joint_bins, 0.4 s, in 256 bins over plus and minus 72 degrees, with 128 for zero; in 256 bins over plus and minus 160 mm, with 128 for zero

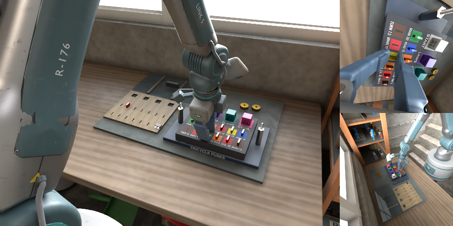R joints 10 28 122 7 18 74, 527 -79 63, 22 0 -98, 98 -1 22, 17. Torso joints 144. Base. Camera -29 -254 559, 71 37 -60, 44 -90 -4

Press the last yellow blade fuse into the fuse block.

128 127 128 127 129 129 92 128 128 128 128
